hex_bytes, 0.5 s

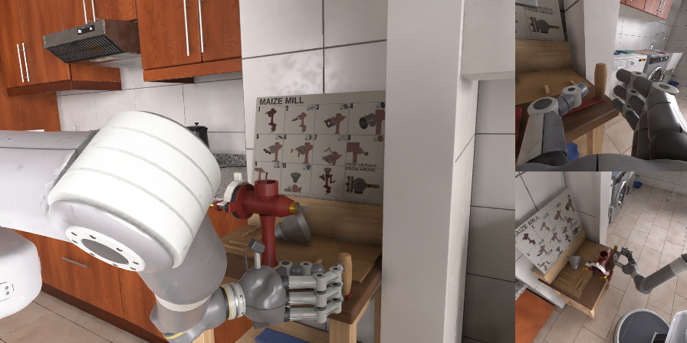R 116 335 663, 92 0 39, 39 0 -92, 46, tips 0 -36 176, 30 34 178, 0 33 178, -30 33 178. Base. Camera 389, -1 18 98, 100 4 0

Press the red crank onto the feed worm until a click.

7EF7F8913800800800B32800800800800800800800800800800800800800800800
